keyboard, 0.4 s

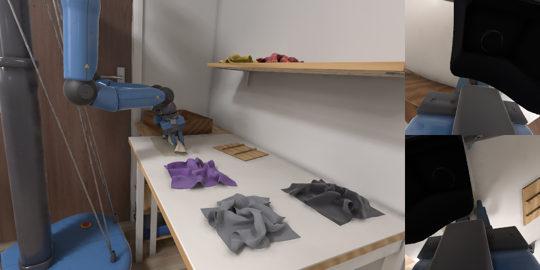R -79 313 998, 29 94 14, 86 -33 40, 21. L -131 313 1105, 30 94 15, -86 33 -39, 18. Base. Camera 336, 2 25 97, 100 -8 0

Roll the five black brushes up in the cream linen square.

R> d3 r4 w1 i6 l13 x5 L> d4 r3 w3 i6 l13 x4
